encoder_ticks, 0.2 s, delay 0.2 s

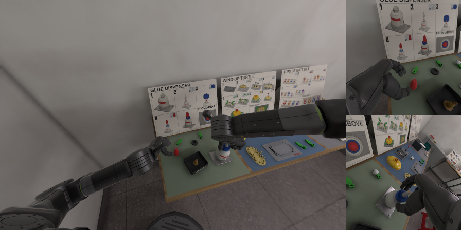R joints 111 23 -123 112 -109 89 -37, 455 -152 101, 0 0 -100, 59 -81 0, 43, tips 15 18 124, 24 75 125, 6 75 125, -10 40 66, -22 39 60. L joints 20 39 -45 135 3 -81 102, 410 112 63, 30 -51 -81, -86 -51 0, 42, tips 15 -19 125, 24 -76 125, 6 -75 126, -10 -40 66, -21 -39 60. Torso joints 265. Base. Camera 107 20 581, 72 17 -67, 22 -98 -1
3307,2315,650,3321,812,3059,1625,43,15,18,124,24,75,125,6,75,125,-10,40,66,-22,39,60,2275,2494,1538,3587,2077,1128,3206,42,15,-19,125,24,-76,125,6,-75,126,-10,-40,66,-21,-39,60,265,0,0,2048

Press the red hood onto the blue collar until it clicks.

3338,2507,604,3457,545,2758,1144,40,15,21,124,24,73,125,7,73,125,-10,40,66,-21,39,60,2277,2493,1538,3589,2079,1123,3205,42,15,-19,125,24,-75,126,6,-75,125,-10,-40,66,-22,-39,59,264,0,0,2048
